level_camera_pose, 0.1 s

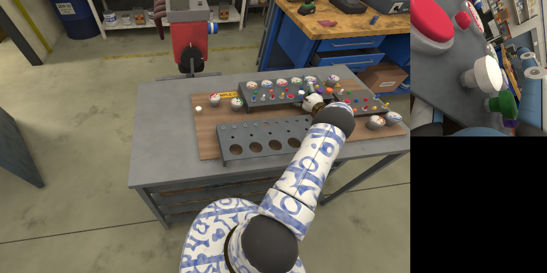R 476 639 759, -15 24 96, 84 -48 25, 82, tips 0 -32 146, 71 41 146, -28 16 147. Base. Camera 1542, 0 80 60, 100 0 0
R619660440485524596584452525082t500500500i500500500m500500500 B500500500

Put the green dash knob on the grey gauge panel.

R619659440485523596584452525082
